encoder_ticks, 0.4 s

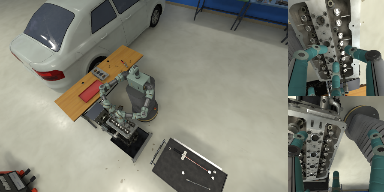R joints 94 21 -86 84 140 -116 -63, 520 -67 1006, -12 9 -99, -96 25 14, 142, tips 0 -76 149, 71 41 147, -71 41 147. L joints 81 21 -60 83 123 -141 -52, 599 128 1025, 18 0 -98, 92 34 17, 44, tips 0 30 147, 26 -15 147, -26 -15 147. Torso joints 361. Base. Camera 748 729 2515, -36 -34 -87, -57 82 -9
3120,2287,1067,2998,3644,730,1328,142,0,-76,149,71,41,147,-71,41,147,2974,2289,1364,2993,3444,446,1456,44,0,30,147,26,-15,147,-26,-15,147,361,0,0,2048

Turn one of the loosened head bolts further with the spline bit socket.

3121,2288,1072,2929,3653,700,1281,142,0,-82,147,70,40,147,-71,41,147,2974,2290,1364,2994,3444,446,1456,44,0,30,147,26,-15,147,-26,-15,147,361,0,0,2048
